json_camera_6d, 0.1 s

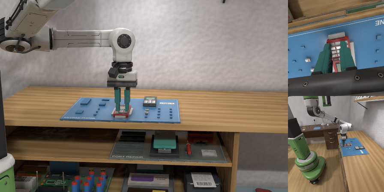R -72 37 1237, -1 97 24, -100 -3 8, 20. Base. Camera 366, 1 -97 -23
{"arm": {"position": [-0.072, 0.037, 1.237], "rotation": [-0.084, 0.237, -0.968, -0.996, -0.027, 0.080], "gripper": 0.020}, "base": [0.000, 0.000, 0.000]}

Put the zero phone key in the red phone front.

{"arm": {"position": [-0.035, 0.031, 1.248], "rotation": [-0.119, 0.236, -0.965, -0.993, -0.035, 0.114], "gripper": 0.020}, "base": [0.000, 0.000, 0.000]}
